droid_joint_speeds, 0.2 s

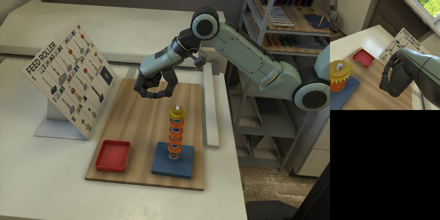R joints 15 14 108 6 -85 -9, 637 -112 181, 1 -1 -100, 100 -9 1, 2, tips 22 40 128, 25 69 130, 8 54 76, -14 51 67. Torso joints 830. Base. Camera 660 532 663, -7 -77 -64, -100 6 3

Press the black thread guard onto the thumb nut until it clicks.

[-0.33, -0.11, 0.59, -0.19, -0.46, 0.30, 1.00, 0.000, 0.000, 0.000, 0.000, 0.000, 0.000, 0.000, 0.000, 0.000, 0.000, 0.000, 0.000, 0.000, 0.000, 0.000, 0.00]
